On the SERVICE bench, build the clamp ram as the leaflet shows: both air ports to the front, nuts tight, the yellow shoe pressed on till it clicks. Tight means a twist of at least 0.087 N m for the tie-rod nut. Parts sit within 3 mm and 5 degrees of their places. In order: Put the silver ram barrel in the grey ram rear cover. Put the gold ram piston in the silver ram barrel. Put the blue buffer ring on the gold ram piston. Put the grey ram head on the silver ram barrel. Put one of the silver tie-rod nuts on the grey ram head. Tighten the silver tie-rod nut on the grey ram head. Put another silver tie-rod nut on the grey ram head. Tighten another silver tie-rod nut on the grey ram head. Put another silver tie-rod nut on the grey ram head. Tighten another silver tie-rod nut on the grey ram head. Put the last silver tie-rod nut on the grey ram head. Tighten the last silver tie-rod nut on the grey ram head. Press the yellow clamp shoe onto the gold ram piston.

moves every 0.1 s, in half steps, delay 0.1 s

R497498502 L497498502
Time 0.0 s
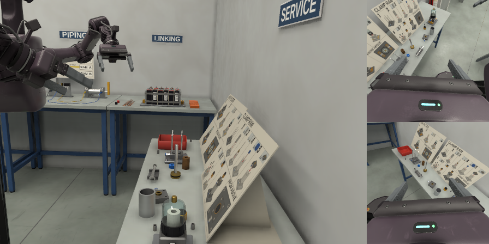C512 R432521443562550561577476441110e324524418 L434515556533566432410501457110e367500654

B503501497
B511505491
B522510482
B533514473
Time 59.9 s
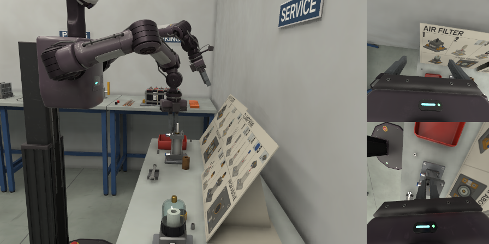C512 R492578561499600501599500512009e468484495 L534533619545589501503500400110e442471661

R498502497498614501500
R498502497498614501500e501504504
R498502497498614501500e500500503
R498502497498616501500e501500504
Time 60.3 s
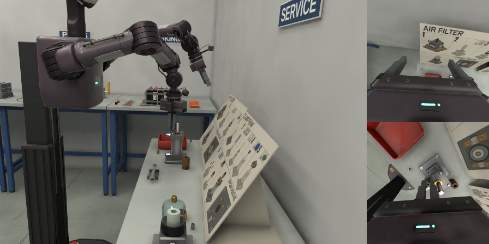C512 R492578561499600500573501431009e468484495 L534533619545589501503500400110e442471661

R498502497500616500500e501500504
R498502497500614500500e501502504
R498502497498614501500e501504504
R498502497498614501500e502506503
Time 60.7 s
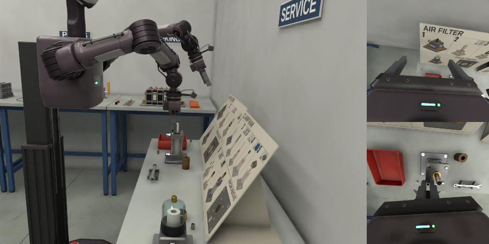C512 R492578561500600500493500400009e468484495 L534533619545589501503500400110e442471661

R498502497500614500500e501502504
R498502497500614500500e501504502
R498502497500614500500e501502504
R499502496500614500500e502506503
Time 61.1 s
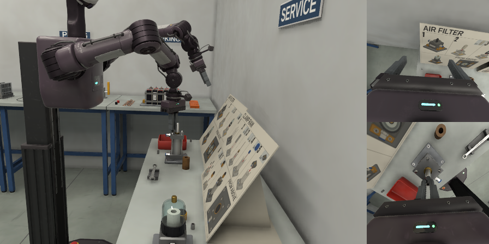C512 R492578561500600500419500441009e468484495 L534533619545589501503500400110e442471661

R499502496498614501500e501504504
R499502496501614502500e501502504
R499502496500614500500e501502504
R499502496498614501500e500500507
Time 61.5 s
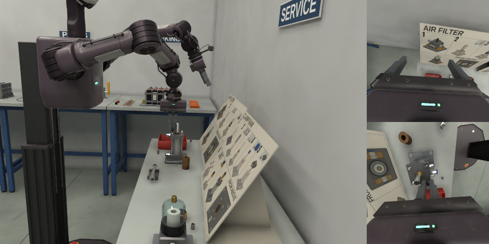C512 R492578561500600500403500524009e468484495 L534533619545589501503500400110e442471661

R499502496500614500500e501502504
R499502496500606500500
R499502496500566500500
R499502496500524500500
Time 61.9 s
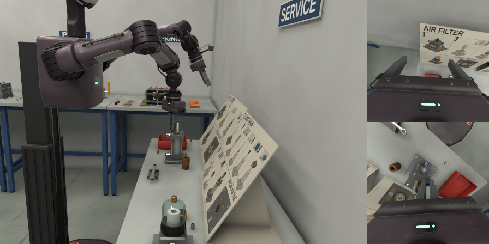C512 R492578561500600500449500586009e468486494 L534533619545589501503500400110e442471661

hold
hold
R499502496500500500510
R499502496500500500505
hold
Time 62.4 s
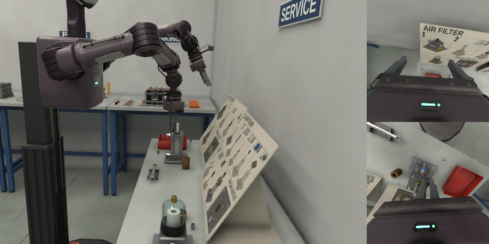C512 R492578561500600500453500588009e468486494 L534533619545589501503500400110e442471661

hold
R499498498500492500500
R497496500500450500500
R496498498500408500500e493476513
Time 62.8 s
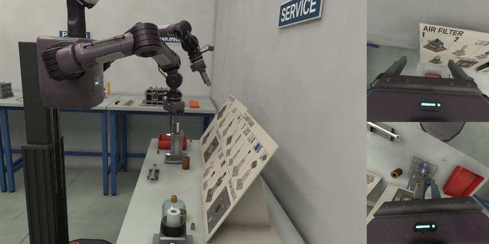C512 R493578561500600500446500584014e468485495 L534533619545589501503500400110e442471661

R496498498500390500500
R496498498502386499500
R496498498502388499500e489470516
R499498498502388499500
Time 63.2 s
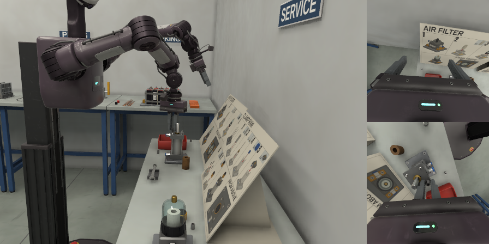C512 R492578561500600500401500516014e466478497 L534533619545589501503500400110e442471661

R499498498500386500500
R496500498500386500500e486472521
R499498498502388499500
R499498498502388499500
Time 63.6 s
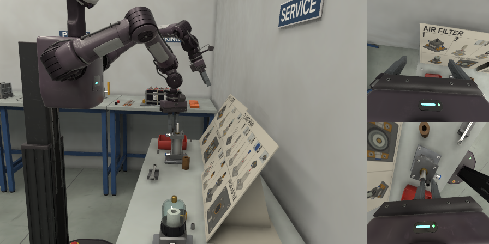C512 R492578561499600500424499435014e462472501 L534533619545589501503500400110e442471661

R498498497502388499500e484472525
R498498497502386499500
R498498497502388499500
R496500498500388500500e492492516
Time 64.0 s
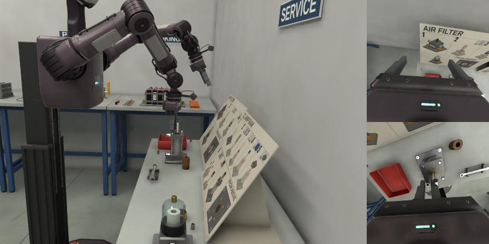C512 R492578561499600500501500400014e458465506 L534533619545589501503500400110e442471661

R499498498502386499500e499502506
R499498498502386499500e501504502
R498498497502388499500e502504503
R498498497500388500500e502502506
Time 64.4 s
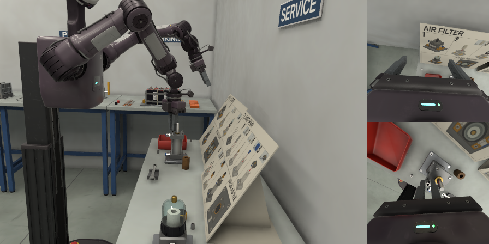C512 R492578561499600500577501437014e458465506 L534533619545589501503500400110e442471661

R498498497502388499500e502502506
R497500500502386499500e504506502
R499500498502386499500e502506503
R499500498500388500500e499500508
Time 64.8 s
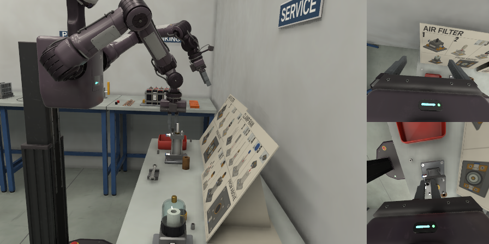C512 R492578561499600500598501518014e458465506 L534533619545589501503500400110e442471661

R498498497500388500500e500502507
R496498498502394499486
R496498498502436499500
R498498497500478500500
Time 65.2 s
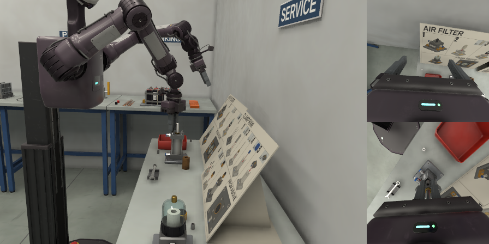C512 R492578561500600500556500583013e456463508 L534533619545589501503500400110e442471661

hold
R498498497500508500500
R498498497500550500500
R498498497500592500500
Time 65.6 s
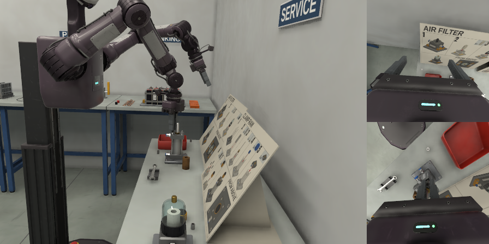C512 R492578561499600500559500581009e457464507 L534533619545589501503500400110e442471661

R498498497500610500500
R498498497500614500500
R498498497500612500500
R498498497498612501500
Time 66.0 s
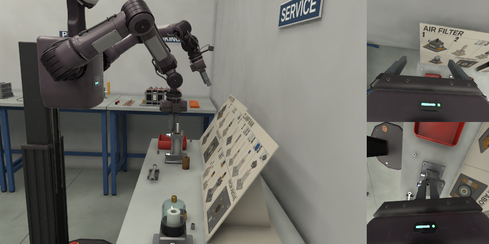C512 R492578561500600500599500511009e462471501 L534533619545589501503500400110e442471661

R498498497498614501500
R498498497500614500500
R498498497500612500500
R498498497500614500500e512530493
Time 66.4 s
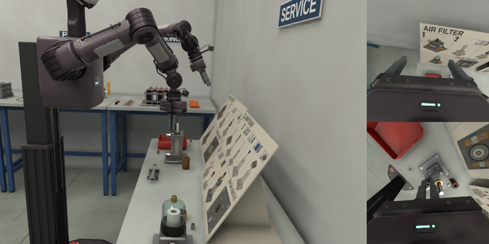C512 R492578561500600500572500431009e466478497 L534533619545589501503500400110e442471661

R498498497500612500500
R498498497500612500500
R498498497500614500500
R498498497501614502500e504510502
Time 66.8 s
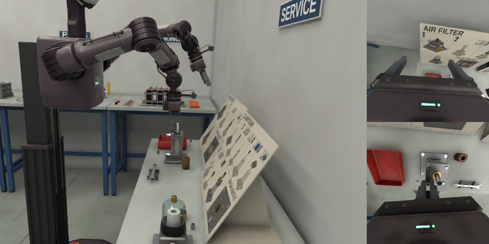C512 R492578561500600500493500400009e468485495 L534533619545589501503500400110e442471661

R498498497501612502500e501500504
R498498497498612501500e499498506
R498498497498614501500e499496508
R498498497498614501500e501500504
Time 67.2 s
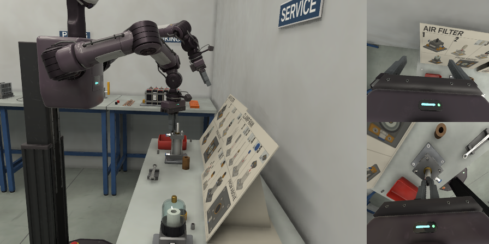C512 R492578561500600500419500441009e468484495 L534533619545589501503500400110e442471661

R498498497498612501500e502506503
R498498497498612501500e501504504
R498498497498614501500e499496506
R498498497498614501500e501500504
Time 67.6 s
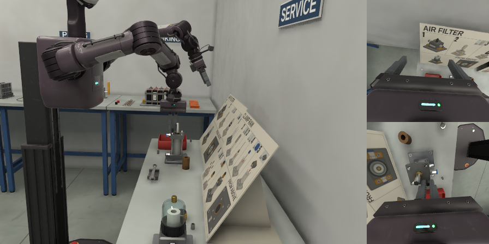C512 R492579561500600500403500524009e468484495 L534533619545589501503500400110e442471661

R498498497498612501500e499498506
R498498497500604500510e501502504
R498498497500564500505
R498498497501522502500
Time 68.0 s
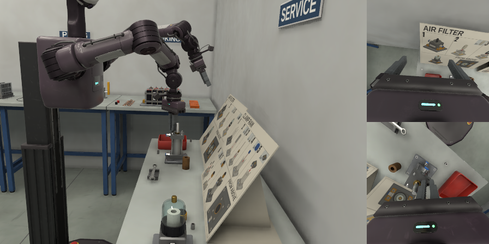C512 R492579561500600500449500586009e468485495 L534533619545589501503500400110e442471661

hold
R498498497500500500500
hold
R496498498500492500500
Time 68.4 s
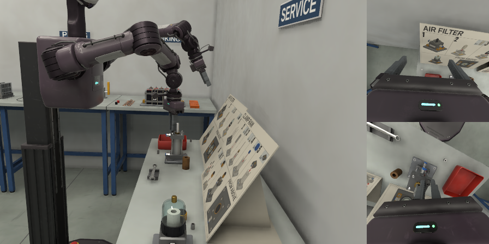C512 R492578561500600500453500588014e468485495 L534533619545589501503500400110e442471661

R496498498500450500500
R499498498500408500500e493478513
R499498498500390500500
R496498498502386499500e489472516
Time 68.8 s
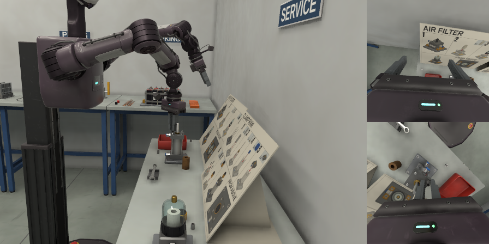C512 R492578561499600500418500557014e467481497 L534533619545589501503500400110e442471661

R496498498502386499500
R499498498502388499500
R499500498500388500500e487470523
R499498498500386500500
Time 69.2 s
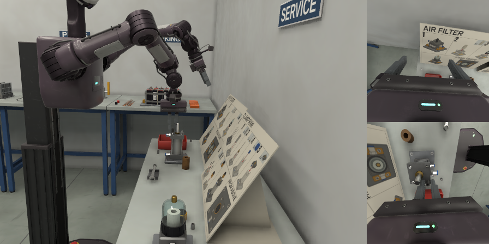C512 R492578561499600500404500474014e464474500 L534533619545589501503500400110e442471661

R496498498502386499500
R496498498502388499500e483472521
R498498497502388499500
R498498497502386499500
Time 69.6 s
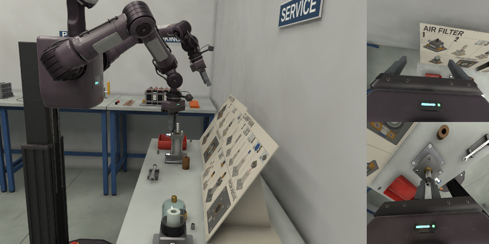C512 R492578561499600500458500409014e460467504 L534533619545589501503500400110e442471661

R498500497502386499500e489488518
R499498498500388500500e496498511
R499498498502388499500e499500508
R499498498502388499500e501500504
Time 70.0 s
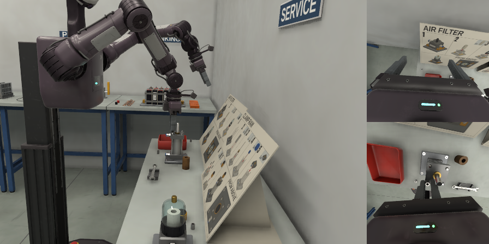C512 R492578561499600500543500410014e458465506 L534533619545589501503500400110e442471661

R498500497502388499500e504506502
R496500498502386499500e504506502
R498498497500386500500e502504503
R499498498500388500500e500502507
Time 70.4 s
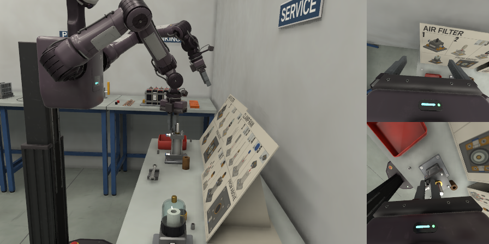C512 R492578561499600500597501475014e458465506 L534533619545589501503500400110e442471661

R499498498502388499500e501502504
R499498498502386499500e502502503
R496498498502386499500e504504502
R496500498500396500486e501504504
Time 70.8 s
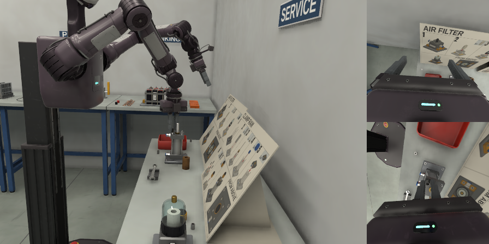C512 R492578561500600500581500558014e458464506 L534533619545589501503500400110e442471661

R499500498500436500500
R499498498500478500500
hold
hold
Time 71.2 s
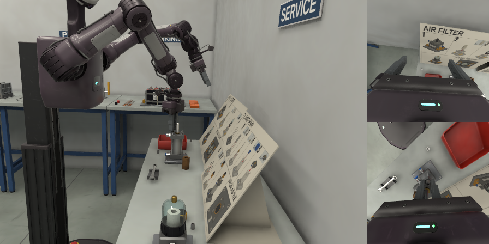C512 R492578561499600500553500585009e457464507 L534533619545589501503500400110e442471661

hold
hold
hold
R496498498500548500500
R496498498500596500500
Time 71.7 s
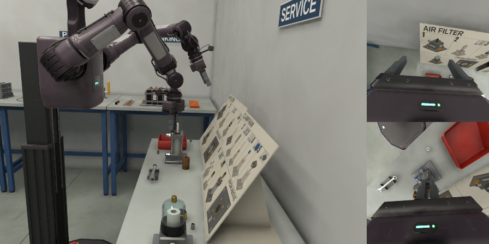C512 R492578561499600500557500582009e458465506 L534533619545589501503500400110e442471661

R498498497500612500500
R498498497500614500500
R498498497500612500500
R498498497500612500500
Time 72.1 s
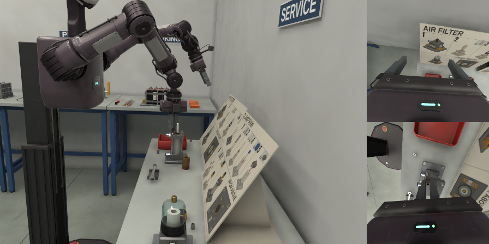C512 R492578561500600500599500510009e463472501 L534533619545589501503500400110e442471661

R499498498500614500500
R499498498498614501500
R499498498500612500500e514530492
R499498498500612500500
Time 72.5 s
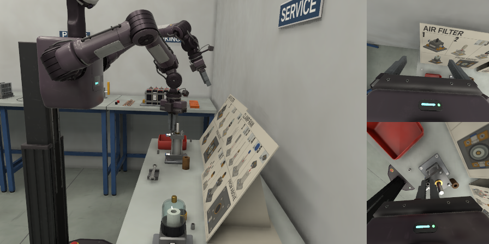C512 R492578561500600500572500431009e466479497 L534533619545589501503500400110e442471661

R499498498500614500500
R498498497500614500500
R498498497500612500500e503510498
R499498496500612500500e500500503
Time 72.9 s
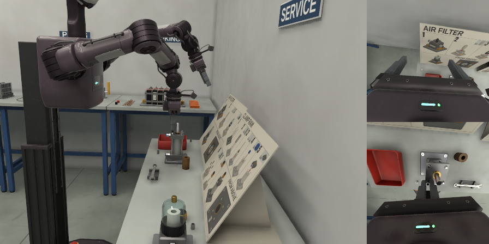C512 R492578561500600500493500400009e468484495 L534533619545589501503500400110e442471661

R499498496500614500500e499498506
R499498496500614500500e501504502
R499498496498612501500e501500504
R499498496498612501500e500500507
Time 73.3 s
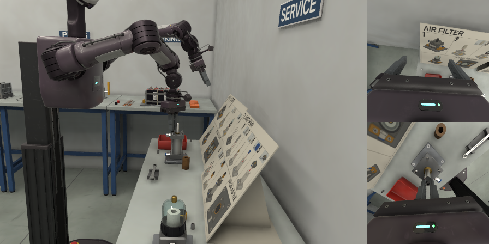C512 R492578561500600500419500441009e468484495 L534533619545589501503500400110e442471661

R499498496500614500500e501502504
R499498496500614500500e501502504
R499498496498612501500e500500507
R498498497498612501500e500500507
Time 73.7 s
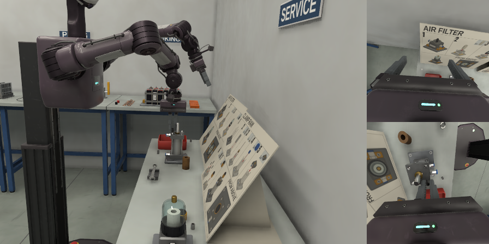C512 R492579561500600501403500524009e468485495 L534533619545589501503500400110e442471661

R498498497498614501500e501500504
R496498495500604500510
R496498495500564500505
hold
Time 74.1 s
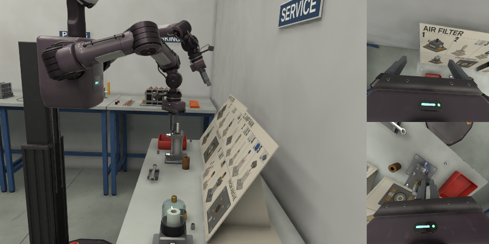C512 R492579561500600500449500586009e468486494 L534533619545589501503500400110e442471661

hold
R498498497498500501500
hold
R499498498500492500500
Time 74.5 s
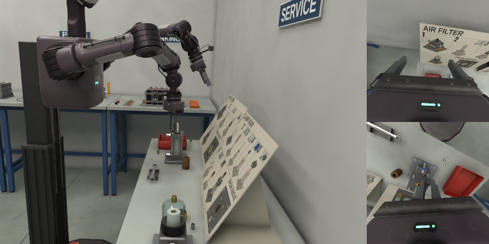C512 R492578561500600500453500588014e468486495 L534533619545589501503500400110e442471661

R498498497502450499500e495486504
R496498498502408499500
R496498498500390500500
R497498500500388500500e491470517
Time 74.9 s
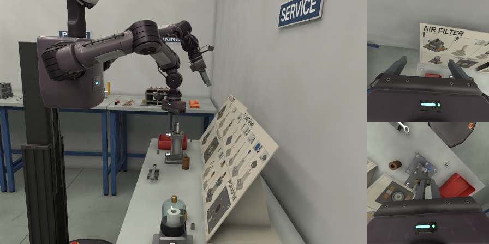C512 R492578561500600500418500557014e467482496 L534533619545589501503500400110e442471661

R497500500502386499500
R499498498502386499500
R498498497500386500500e486470521
R498498497500388500500
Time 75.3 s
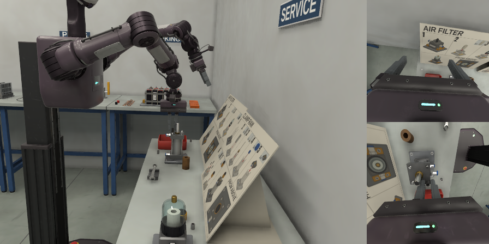C512 R492578561500600500404500473014e464475499 L534533619545589501503500400110e442471661

R496498498502388499500
R497498500502388499500e484472522
R499498498502386499500
R498498497502386499500
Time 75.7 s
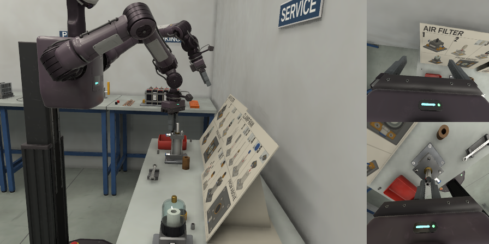C512 R492578561500600500458500409014e461468503 L534533619545589501503500400110e442471661

R498500497500388500500
R498500497500388500500e490486520
R499498498502388499500e496496508
R499498498502386499500e501504502
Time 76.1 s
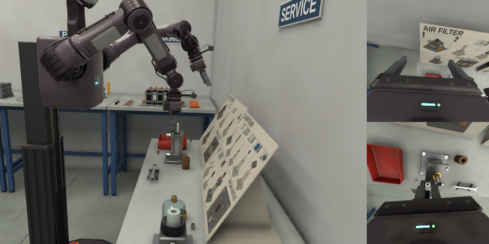C512 R492578561499600500543500410014e458465507 L534533619545589501503500400110e442471661

R498498497502386499500e501502504
R498498497502388499500e501502504
R498498497500388500500e504506502
R497500500500386500500e504506502
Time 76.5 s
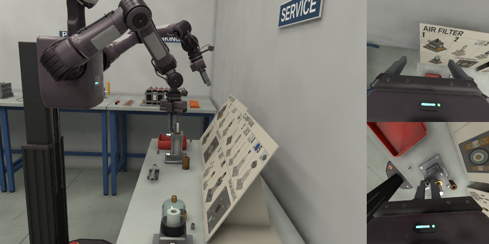C512 R492578561499600500597500474014e458465506 L534533619545589501503500400110e442471661

R499500498502386499500e504504502
R498498497502386499500e501502504
R498498497500388500500e501502504
R497498500500396500486
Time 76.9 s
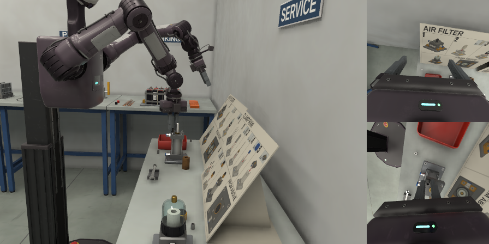C512 R492578561500600500581500558014e458464507 L534533619545589501503500400110e442471661

R497498500500434500500
hold
hold
hold
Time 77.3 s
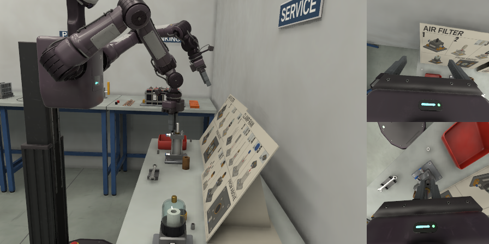C512 R492578561499600500553501585009e457463508 L534533619545589501503500400110e442471661

hold
R498500497500508500500
R498500497500548500500
R498500497500592500500
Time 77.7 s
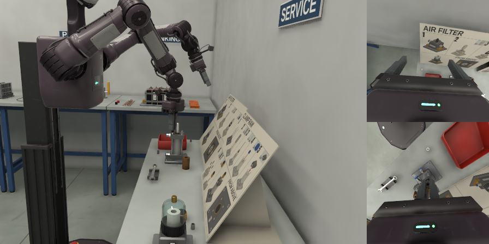C512 R492578561500600500559501581009e458464507 L534533619545589501503500400110e442471661

R498500497500610500500
R498500497500612500500
R498500497500612500500
R498500497500612500500
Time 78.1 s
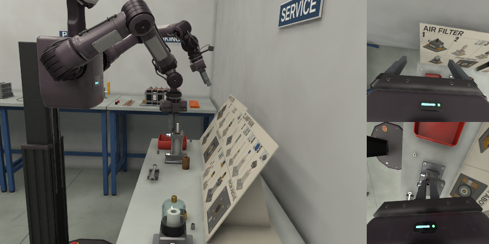C512 R492578561500600500599500511009e462471502 L534533619545589501503500400110e442471661

R498500497500614500500
R498500497500614500500
R498500497501612502500
R498500497501612502500e511528492
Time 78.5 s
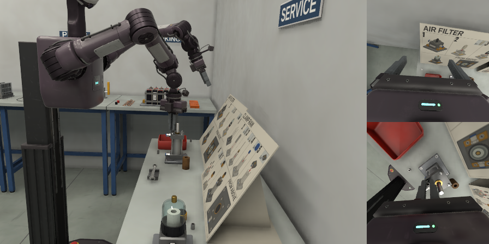C512 R492578561500600500572500430009e466479497 L534533619545589501503500400110e442471661

R498500497498612501500
R498500497498612501500
R498500497500614500500e510528493
R498498497500614500500e503508500
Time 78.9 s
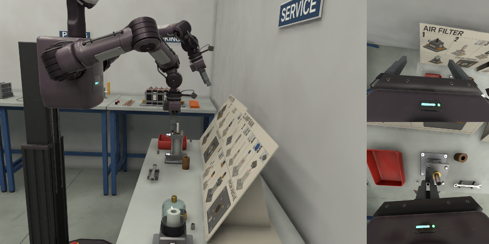C512 R492578561500600500493500400009e468484495 L534533619545589501503500400110e442471661

R498498497500612500500e501500504
R498498497500612500500e501502504
R498498497498612501500e501504504
R498498497498612501500e501502504
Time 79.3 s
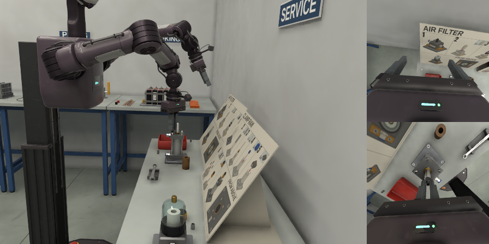C512 R492578561500600500419500441009e468484495 L534533619545589501503500400110e442471661

R498498497500614500500e501500504
R498498497500614500500e502504503
R498498497501612502500e501502504
R498498497501614502500e501504504
